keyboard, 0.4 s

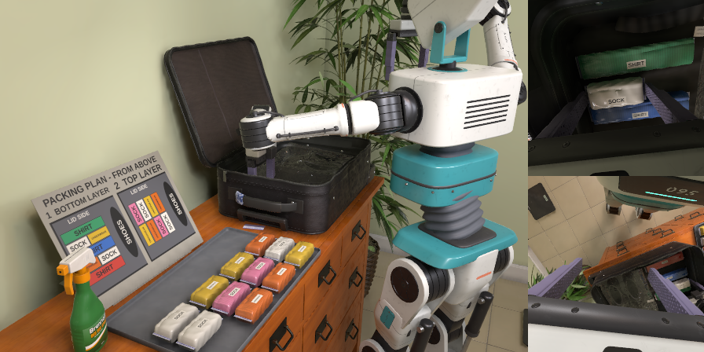R 445 235 1544, 0 100 0, -86 0 -51, 128. L -8 610 1496, 0 100 0, 46 0 89, 111. Base. Camera 687, 0 35 94, 100 0 0

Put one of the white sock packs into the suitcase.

L> f25 z10
